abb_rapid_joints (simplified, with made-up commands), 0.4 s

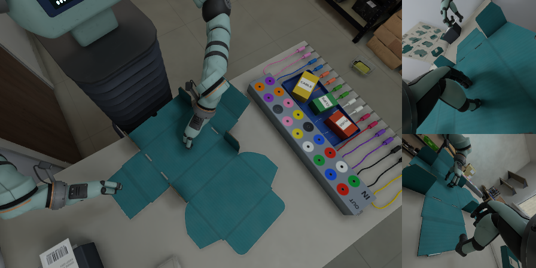R joints 7 43 -6 104 99 -71 -26, 424 -263 75, 16 23 -96, 55 79 28, 28, tips 13 11 91, 13 67 91, 5 36 63. L joints 35 24 -43 89 74 -72 -4, 438 23 15, 0 -1 -100, -34 94 -1, 36, tips 13 -17 104, 17 -65 105, 3 -67 105. Torso joints 345. Base. Camera 638 -114 697, -26 22 -94, 66 75 0
T_ROB_R: MoveAbsJ [6.6,43.3,-5.7,104.1,99.4,-70.6,-26.0], v10, fine, tool0;
T_ROB_R: g_MoveTo 28.2;
T_ROB_R: Set_thumb [13.1,11.0,90.7];
T_ROB_R: Set_index [13.4,67.3,90.9];
T_ROB_R: Set_middle [5.1,36.4,62.5];
T_ROB_L: MoveAbsJ [35.0,23.8,-42.8,89.3,74.4,-72.4,-4.0], v10, fine, tool0;
T_ROB_L: g_MoveTo 36.4;
T_ROB_L: Set_thumb [12.5,-16.8,103.7];
T_ROB_L: Set_index [17.0,-64.6,105.0];
T_ROB_L: Set_middle [3.3,-66.9,104.7];
Set_torso [345.2];
Set_base [0.0,0.0,0.0];

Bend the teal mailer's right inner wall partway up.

T_ROB_R: MoveAbsJ [9.5,40.1,-10.5,92.7,93.0,-69.4,-30.8], v200, fine, tool0;
T_ROB_R: g_MoveTo 28.3;
T_ROB_R: Set_thumb [13.1,11.1,90.6];
T_ROB_R: Set_index [13.4,66.7,91.3];
T_ROB_R: Set_middle [5.1,36.4,62.6];
T_ROB_L: MoveAbsJ [34.4,23.3,-43.2,87.7,73.7,-71.6,-5.4], v20, fine, tool0;
T_ROB_L: g_MoveTo 43.1;
T_ROB_L: Set_thumb [12.6,-11.5,104.6];
T_ROB_L: Set_index [17.3,-67.5,105.7];
T_ROB_L: Set_middle [3.3,-67.1,104.8];
